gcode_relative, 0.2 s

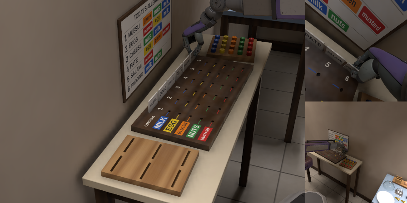R 683 -134 50, -8 2 -100, 100 -1 -8, 3, tips 15 37 122, 24 55 121, 7 54 122, -8 29 65, -17 31 56. Base. Camera 278 1260 742, 32 -78 -54, -93 -37 -2

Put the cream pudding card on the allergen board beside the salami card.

G91 G1 X0.7 Y0.2 Z0.8 A0.0 B0.0 C0.0 S6.7
M100 (thumb) -0.1 -4.0 0.2
M100 (index) 0.1 3.6 1.3
M100 (middle) 0.1 3.7 0.3
